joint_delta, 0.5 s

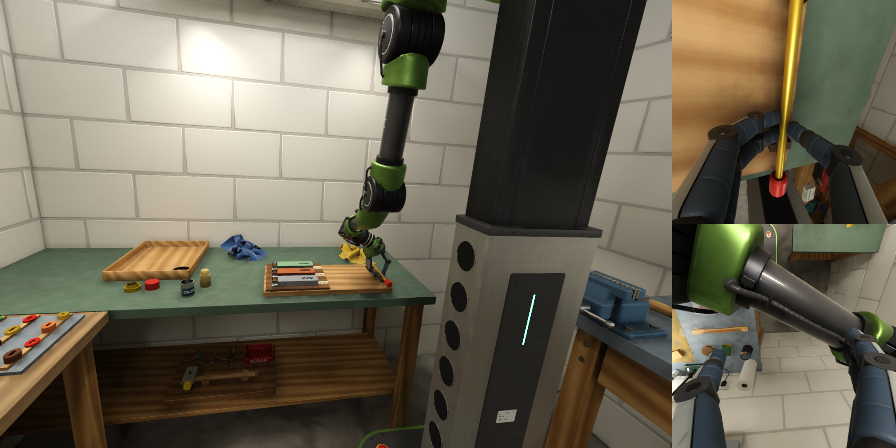R joints 27 80 135 24 113 -17, 219 -339 1589, 8 -6 -100, 99 13 7, 126, tips 0 -75 146, 12 74 147, -12 74 147. L joints 4 4 61 62 -79 67, 448 104 808, 2 -34 -94, 4 -94 34, 4, tips 0 11 144, 12 -11 146, -12 -10 146. Torso joints 801. Base. Camera -662 494 1282, 96 -17 -23, -16 -99 6

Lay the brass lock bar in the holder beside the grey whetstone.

R500500500500499500500 L544416697429424585496t500486493i500511495m500512495
